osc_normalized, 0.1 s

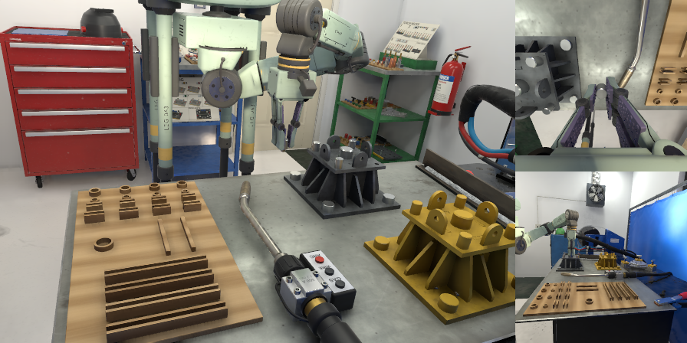R 562 45 166, 0 -1 -100, -1 -100 1, 16. Base. Camera 1265 -314 432, -84 36 -40, 36 93 8

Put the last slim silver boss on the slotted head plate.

[0.029, 0.151, 0.022, 0.000, 0.000, 0.000, 1.00, 0.000, 0.000, 0.000]
